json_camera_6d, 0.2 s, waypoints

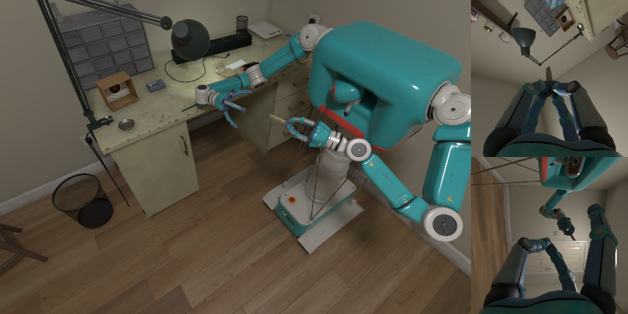R 29 -197 1030, 82 39 -42, -42 -7 -90, 0, tips 0 -8 122, 76 0 122, 0 -1 118, -75 0 122. L 173 -105 798, -89 -39 23, -3 56 83, 3, tips 0 8 123, 6 0 123, 0 -9 123, -5 0 123. Camera 1540, 1 -64 -77
{"right": {"position": [0.029, -0.197, 1.030], "rotation": [0.380, -0.918, -0.111, -0.424, -0.067, -0.903], "gripper": 0.000, "thumb": [0.000, -0.008, 0.122], "index": [0.076, 0.000, 0.122], "middle": [0.000, -0.001, 0.118], "ring": [-0.075, 0.000, 0.122]}, "left": {"position": [0.173, -0.105, 0.798], "rotation": [0.451, -0.733, 0.510, -0.032, 0.558, 0.829], "gripper": 0.003, "thumb": [0.000, 0.008, 0.123], "index": [0.006, 0.000, 0.123], "middle": [0.000, -0.009, 0.123], "ring": [-0.005, 0.000, 0.123]}}

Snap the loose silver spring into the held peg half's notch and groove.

{"right": {"position": [0.002, -0.235, 1.066], "rotation": [0.527, -0.849, -0.048, -0.233, -0.090, -0.968], "gripper": 0.000, "thumb": [0.000, 0.007, 0.112], "index": [0.075, 0.000, 0.122], "middle": [0.000, -0.016, 0.106], "ring": [-0.075, 0.000, 0.122]}, "left": {"position": [0.173, -0.105, 0.797], "rotation": [0.448, -0.734, 0.511, -0.030, 0.559, 0.828], "gripper": 0.000, "thumb": [0.002, -0.015, 0.105], "index": [-0.024, -0.001, 0.097], "middle": [0.003, 0.028, 0.087], "ring": [0.030, -0.001, 0.089]}}
